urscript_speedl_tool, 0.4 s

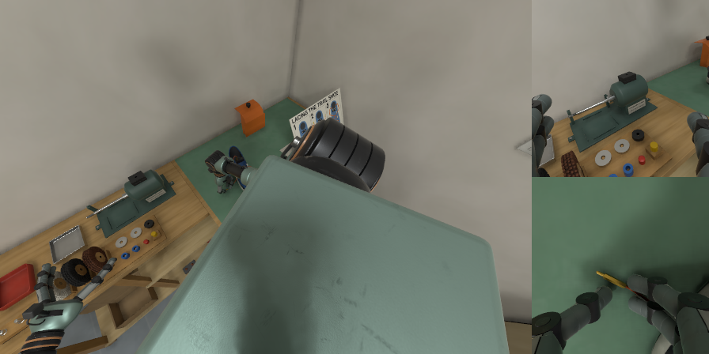R -206 827 459, 1 100 -1, 48 0 88, 14, tips 0 -16 145, 12 15 147, -12 15 147. L -536 574 59, -20 19 96, 97 20 16, 126, tips 0 75 145, 12 -74 147, -12 -74 147. Base. Head -62 57. Camera 1649, 0 84 54, 100 0 0

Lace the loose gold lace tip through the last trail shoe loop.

speedl(in_tool([0.001, 0.000, 0.013, 0.00, 0.00, 0.00]), a=5) # right
rq_move(227) # right
set_thumb([0.000, 0.000, 0.000]) # right
set_index([0.000, 0.000, 0.000]) # right
set_middle([0.000, 0.000, 0.000]) # right
speedl(in_tool([0.000, 0.000, -0.001, 0.00, 0.00, 0.00]), a=5) # left
rq_move(0) # left
set_thumb([0.000, 0.000, 0.000]) # left
set_index([0.000, 0.000, 0.000]) # left
set_middle([0.000, 0.000, 0.000]) # left
set_base([0.000, 0.000, 0.000])
set_head([0.00, 0.00])
